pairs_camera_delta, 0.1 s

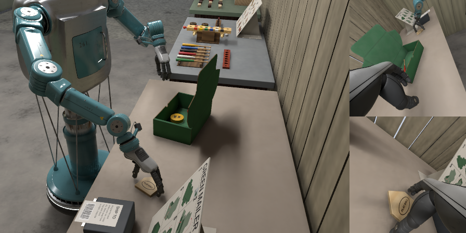R -91 222 1068, -3 85 53, 78 35 -52, 96, tips 15 -12 123, 21 106 124, 4 106 125. L -61 -197 1530, -3 84 54, -48 -49 73, 40, tips 15 -19 124, 21 -75 126, 4 -74 125. Base. Camera 777, 3 -85 -53

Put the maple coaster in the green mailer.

R: position x=+0 y=+4 z=+3 rotation rx=-0.1 ry=+0.0 rz=-0.1 thumb thumb_x=+0 thumb_y=+0 thumb_z=+0 index index_x=+0 index_y=+0 index_z=+0 middle middle_x=+0 middle_y=+0 middle_z=+0 | L: position x=+0 y=+0 z=+0 grip=-1 thumb thumb_x=+0 thumb_y=+0 thumb_z=+0 index index_x=+1 index_y=+0 index_z=+0 middle middle_x=+0 middle_y=+0 middle_z=+0 | base forward=+0 left=+0 turn_left=+0.0
